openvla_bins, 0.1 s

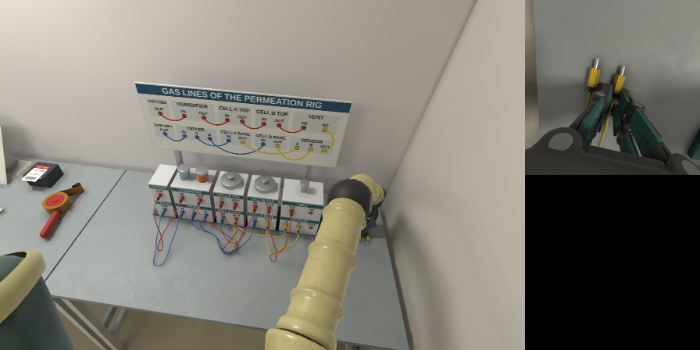R 451 254 1327, -4 75 66, -97 -20 17, 13. Camera 1945, 3 -73 -68

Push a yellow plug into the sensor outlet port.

129 126 124 128 128 128 0
